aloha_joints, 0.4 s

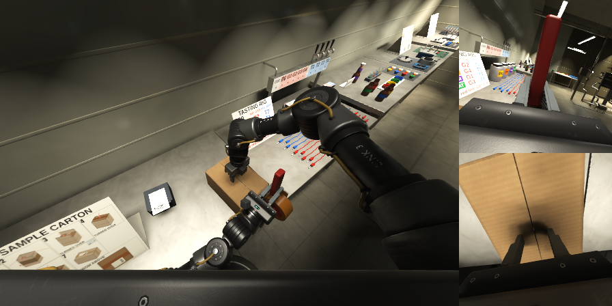R joints 89 -3 -125 79 -55 5 -49, 518 -35 142, 0 0 -100, 68 -74 0, 48. L joints 0 0 -60 102 13 0 2, 389 -173 276, 67 -71 21, -74 -67 9, 22. Torso joints 873. Base. Head 0 50. Camera 126 -1 785, 64 0 -77, 0 -100 0
[-0.007, 0.002, -1.054, 1.787, 0.233, 0.003, 0.034, 0.20, 1.555, -0.044, -2.181, 1.379, -0.969, 0.093, -0.858, 0.44, 0.873, 0.000, 0.000, 0.000, 0.001, 0.873]

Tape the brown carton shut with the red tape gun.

[0.013, 0.029, -1.036, 1.782, 0.224, 0.019, 0.078, 0.00, 1.541, -0.048, -2.188, 1.363, -0.961, 0.092, -0.866, 0.43, 0.873, 0.000, 0.000, 0.000, -0.001, 0.873]
